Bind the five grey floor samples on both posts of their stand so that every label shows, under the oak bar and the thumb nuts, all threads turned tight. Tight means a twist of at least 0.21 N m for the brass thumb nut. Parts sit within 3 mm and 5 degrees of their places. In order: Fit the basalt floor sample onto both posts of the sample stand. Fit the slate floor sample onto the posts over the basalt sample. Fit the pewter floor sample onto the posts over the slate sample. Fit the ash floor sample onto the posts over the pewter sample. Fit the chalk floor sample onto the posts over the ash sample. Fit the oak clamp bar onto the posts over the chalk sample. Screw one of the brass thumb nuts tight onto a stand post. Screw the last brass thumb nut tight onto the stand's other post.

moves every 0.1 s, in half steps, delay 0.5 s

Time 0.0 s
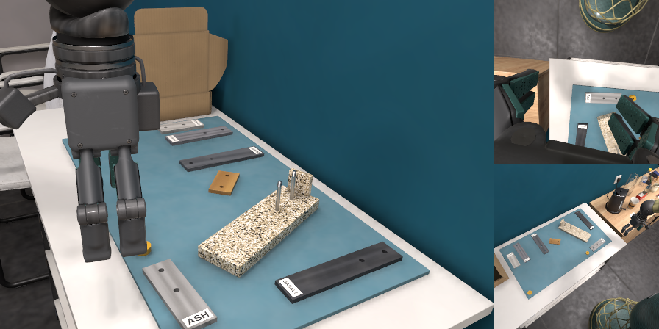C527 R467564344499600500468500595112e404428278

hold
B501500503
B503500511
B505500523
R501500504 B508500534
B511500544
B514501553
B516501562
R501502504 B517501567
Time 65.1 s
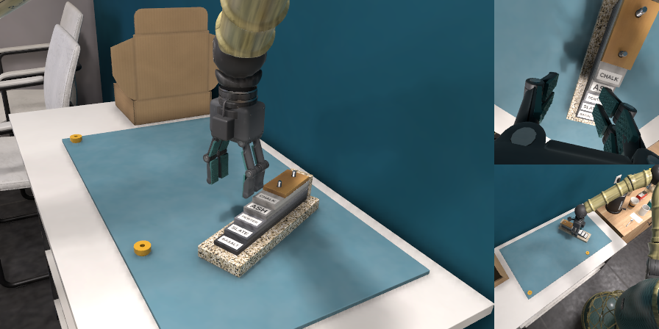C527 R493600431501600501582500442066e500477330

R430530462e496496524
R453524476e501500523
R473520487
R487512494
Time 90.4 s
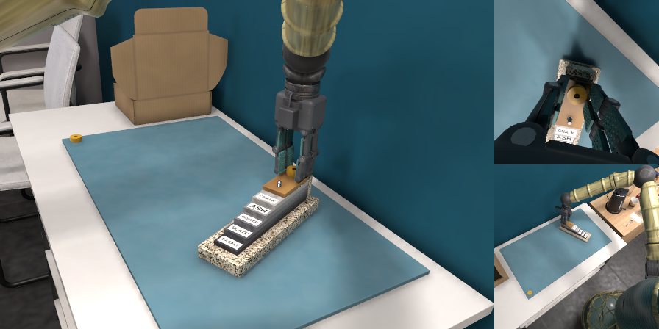C527 R525601452500600500577500436035e504485349

R497498501501614498500
R499498502501614498500
R499498502500614500500
R499498502500614500500e452464556
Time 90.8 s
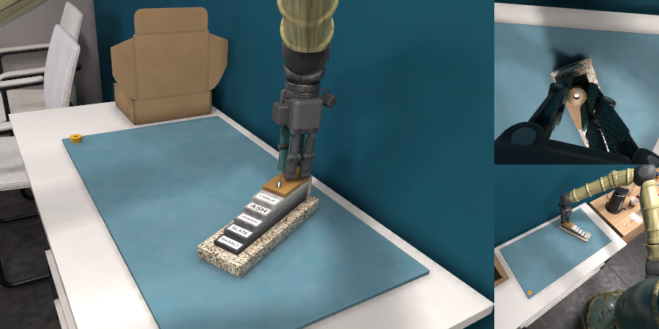C527 R525601453500600500519500402025e499478355

R499498502498614499500
R501498503498612499500
R501498503499612497500
R501498503499614497500
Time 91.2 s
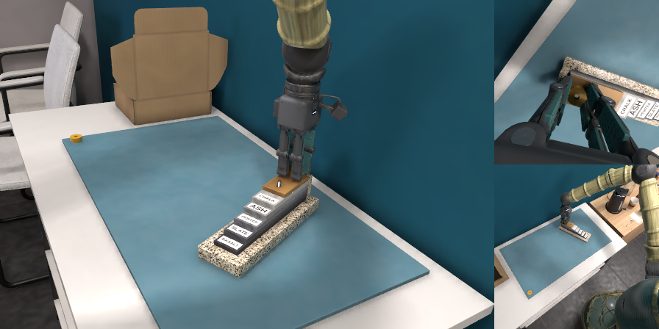C527 R525602453500600500438500422025e490469365

R502498501501614498500
R502498501501612498500
R502498501499612497500e443492564
R502498501499614497500
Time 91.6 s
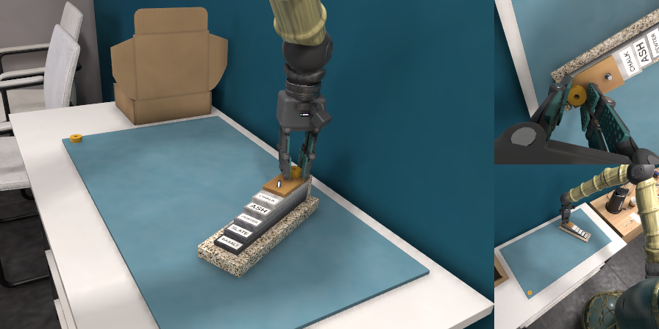C527 R525602453499600500400499496025e480461378

R502498501499614497500
R501498498499612497500
R501498498499612497500
R501498498499614497500
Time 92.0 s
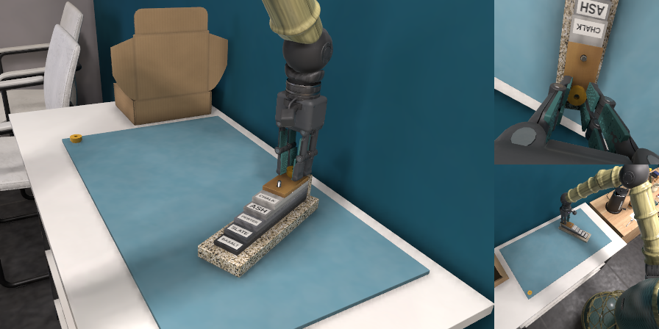C527 R525602453499600501432499574025e468457392

R501498498499614497500
R499498497499612497500
R499498497499612497500
R499498497499596497500
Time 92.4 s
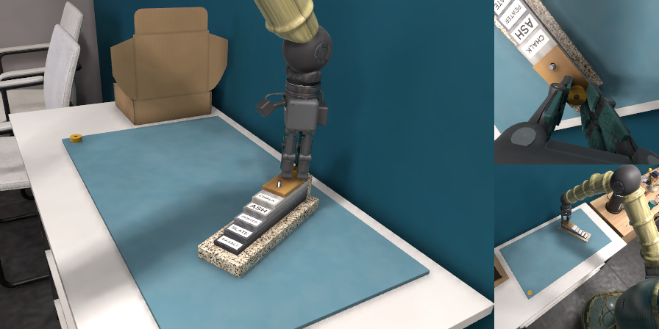C527 R524602454499600501512499599025e456457406

R499498497499574497500
R499498497498542499500
hold
R499498497500502500500
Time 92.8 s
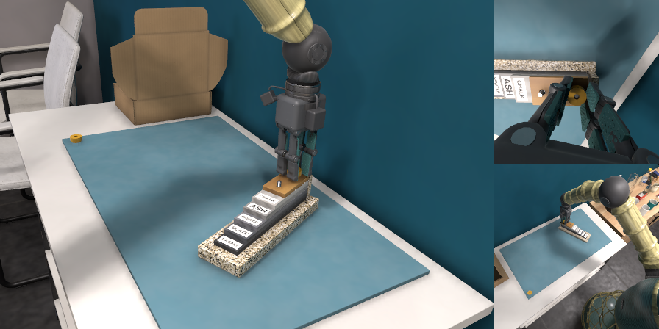C527 R524602454500600501583500555025e444462420

hold
R499498497500498500510
R499498497500478500500
R498498499498452499500
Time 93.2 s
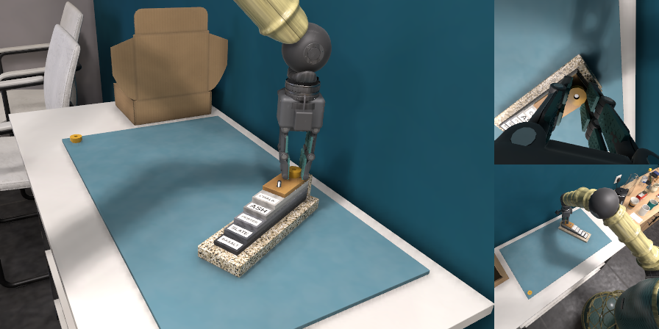C527 R524603454500600500600500503025e436467429

R500500500498422499500
R500500500500400500500
R501498498499390502500
R501498498499386502500
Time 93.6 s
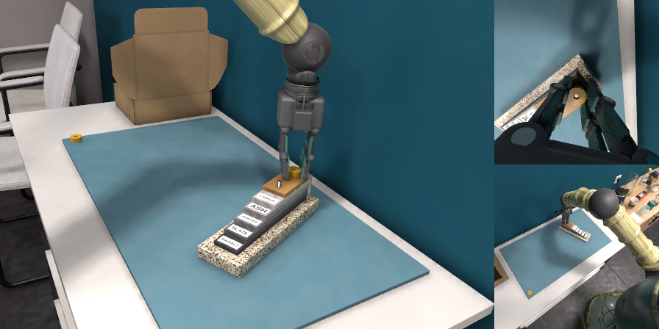C527 R524603454500600500600500502027e436467429

R501500503499386502500
R499498502500388500500
R499498502500388500500
R499498502500388500500
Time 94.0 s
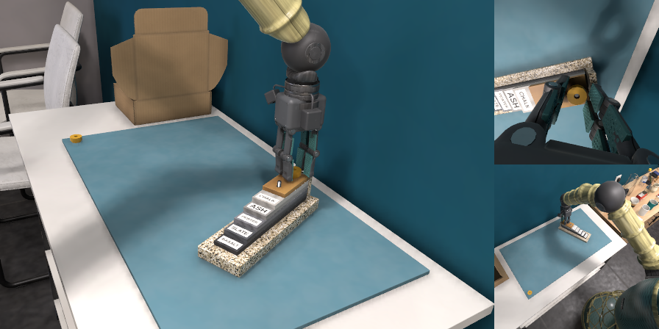C527 R524602454500600500584500554035e443462421

R499500502499388502500
R499500502497388501500
R498500499500386500500
R497498501500388500500
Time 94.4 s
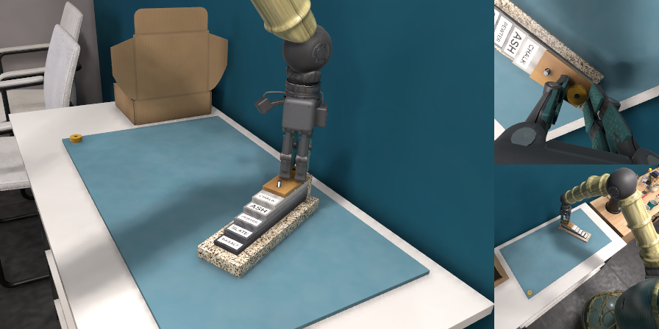C527 R525602453500600500514500599035e455458407

R497498501500388500500
R497500501500388500500e560524431
R498500499499388502500
R498498499499386502500
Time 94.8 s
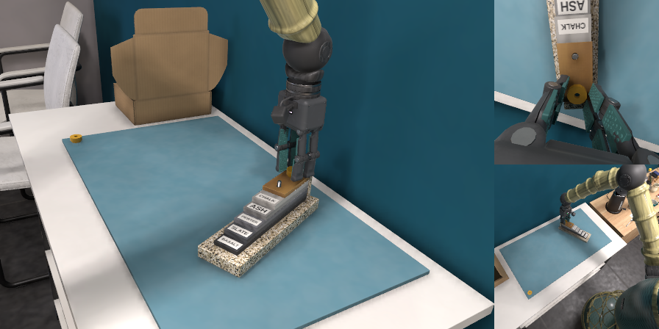C527 R525602454500600500434500575035e467458394

R498498499500386500500
R496498501500388500500
R496500499500388500500
R499500497500388500500
